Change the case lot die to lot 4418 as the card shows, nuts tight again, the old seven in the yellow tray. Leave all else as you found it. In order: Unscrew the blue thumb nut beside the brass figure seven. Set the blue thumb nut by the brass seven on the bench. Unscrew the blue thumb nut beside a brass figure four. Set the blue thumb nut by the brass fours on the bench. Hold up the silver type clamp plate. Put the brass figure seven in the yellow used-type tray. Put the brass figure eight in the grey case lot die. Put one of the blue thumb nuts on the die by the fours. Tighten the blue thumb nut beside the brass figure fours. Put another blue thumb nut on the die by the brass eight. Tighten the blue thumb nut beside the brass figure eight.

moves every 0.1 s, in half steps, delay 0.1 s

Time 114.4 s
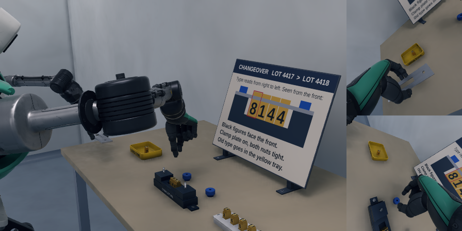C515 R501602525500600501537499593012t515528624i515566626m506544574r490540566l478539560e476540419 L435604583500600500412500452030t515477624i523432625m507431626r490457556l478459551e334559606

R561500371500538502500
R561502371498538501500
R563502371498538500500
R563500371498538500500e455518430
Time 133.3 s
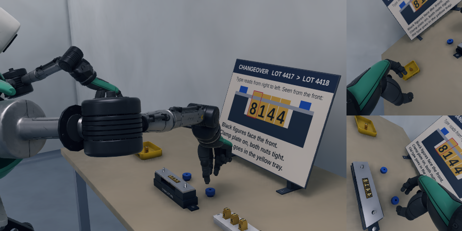C515 R520611504500600500537500593039t515520624i524574625m506574625r490540566l479539560e473545408 L447585570501600499412500452050t515486624i523420626m506421625r490460566l479461559e359562609

hold
R500500500
hold
hold
R502514500
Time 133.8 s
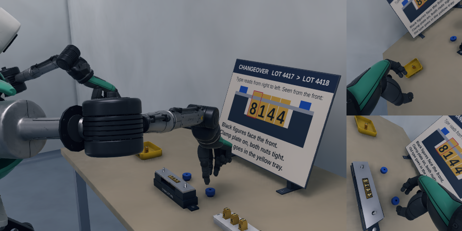C515 R520611504500600500537500593039t515520624i524574625m506574625r490540566l479539560e473545408 L444584574500600499412500452050t515486624i523420626m506421625r490460566l479461559e354561609

R501530502
R500542502
R500542500
R500534498e503508505
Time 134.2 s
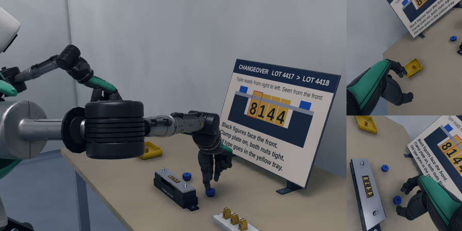C515 R520616504500600500537500593039t515520624i524574625m506574625r490540566l479539560e473547409 L444584574500600499412500452050t515486624i523420626m506421625r490460566l479461559e355561609

R500524498e503500507
R500510500
hold
hold
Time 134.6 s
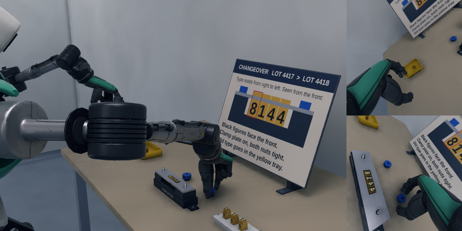C515 R520622504500600500537500593039t515520624i524574625m506574625r490540566l479539560e474548410 L444584573500600499412500452050t515486624i523420626m506421625r490460566l479461559e354561609

hold
Rt500502500i500498500m500498500
R500500502t500505500i500495500m500496500
Rm500496500
Rt500504500i500495500m500496500
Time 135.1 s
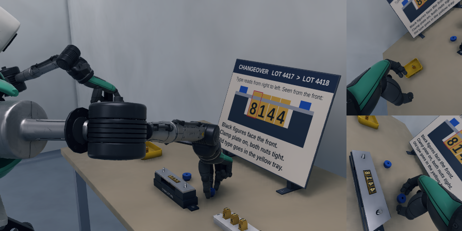C515 R520622504500600500537500593033t515523624i524571625m506571625r490540566l479539560e474548410 L444584574500600499412500452050t515486624i523420626m506421625r490460566l479461559e354561609

Rt500503500i500495500m500496500
Rt500503500i500495500m500496500
Rt500503500i500495500m500496500
Rt500503500i500495500m500496500
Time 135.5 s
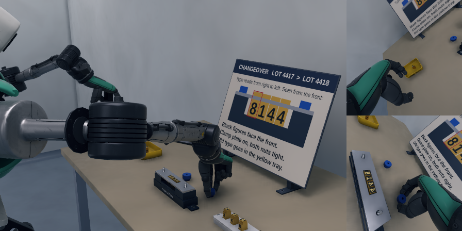C515 R520622504500600500537500593024t515526624i524565625m506566625r490540566l479539560e474548410 L444584574500600499412500452050t515486624i523420626m506421625r490460566l479461559e354561609

Rt500499500i499500500m500496500
Ri500501500m500496500
Rm500495500
Rt500507499i500496499m500499499r500500499
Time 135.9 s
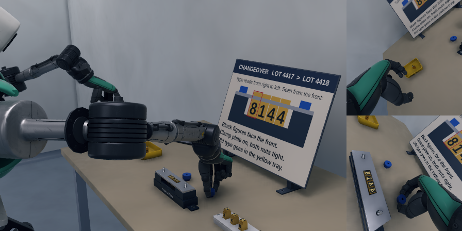C515 R520622504500600500537500593023t515525624i524565626m506562625r490540566l479539560e474548410 L444584574500600499412500452050t515486624i523420626m506421625r490460566l479461559e354561609

Rt501516496i499491498m500496498r500500497l500500497
Ri499492498l501500497
R500498500m500494498r500500497
R500494500t501515496i498491497m500493497r500500497l501501498
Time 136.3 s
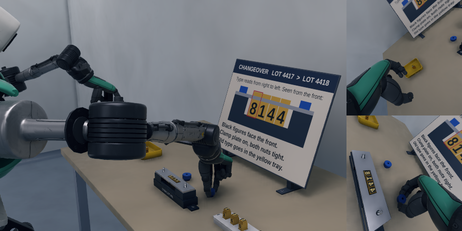C515 R520622504500600500537500593019t515528624i524563625m506562625r490540564l479539557e474548410 L444584574500600499412500452050t515486624i523420626m506421625r490460566l479461559e354561609

R500490500t502518495i498490497m499491496r500500497l500500498
R498482500r500500497l500500498
R498474500500496500500r500500497l500500498
R500464500500476500500m500492497l500501498
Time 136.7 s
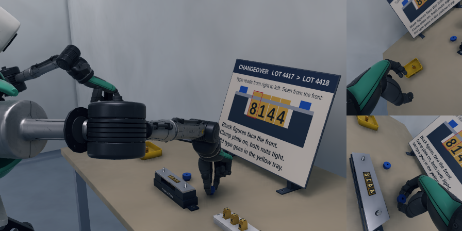C515 R520620504500600500537500593019t515528624i524563625m505561625r490540560l479540555e474547410 L444584574500600499412500452050t515486624i523420626m506421625r490460566l479461559e354561609

R500458498500452500500r500501497l500501498
R500450498498424500500t501519494i498489497l500501498
R499444498498404500500t502522493i498488496m500490496l500501498
R492446498500394500500t502525491i498487495m500489495r499501499e522506565
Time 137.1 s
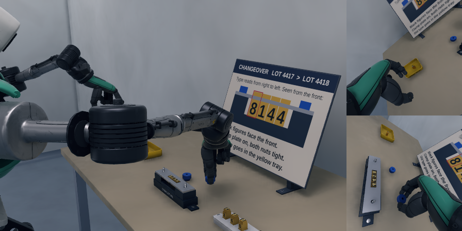C515 R520611504500600499499501600018t515528624i524563626m506562625r490541557l478541552e474549411 L444584573500600499412500452050t515486624i523420626m506421625r490460566l479461559e354561609

R485458494500394500500t502526491i498486495l500501499e521500575
R476474490498394500500r500501499e517498578
R471484485498394500500r500502499e514500579
R465494482498392500500e509500576
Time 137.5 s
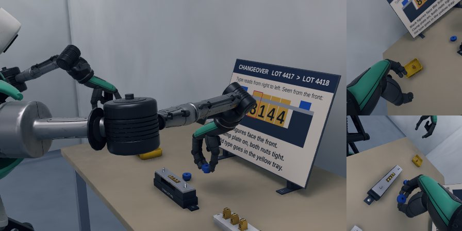C515 R517603502501600500433500574018t515529624i524562625m506561625r490542556l478542551e479550424 L444584574500600499412500452050t515486624i523420626m506421625r490460566l479461559e355561609

R461498481496392499500e504498569 L498500500
R461500481496394499500e502496560
R461502481496394499500e501496549
R463504481496394499500e499494539
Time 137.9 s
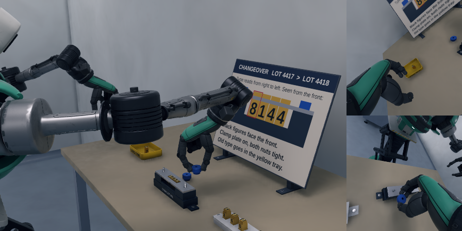C515 R509603499500600502400500510018t515529624i524562625m506561625r490543556l478542551e480549437 L444584574500600499412500452050t515486624i523420626m506421625r490460566l479461559e354561609

R467506482496396499500e497486528
R475510486496412499500e497480522
R484510490496430499500e496478516
R491508494497452497500e499482514
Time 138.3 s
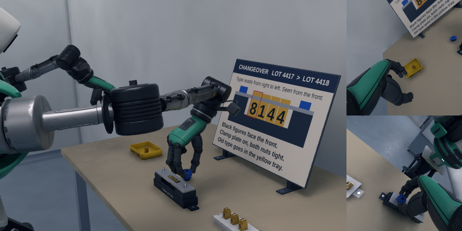C515 R504604496499600501415500447018t515529624i524562625m506561625r490543556l478542551e480547442 L444584574500600499412500452050t515486624i523420626m506421625r490460566l479461559e354561609

R497508497497470497500e498490508
R500504500498486500500t502523492i498488496m500490496
Rt502518495i498491497m500493497
hold
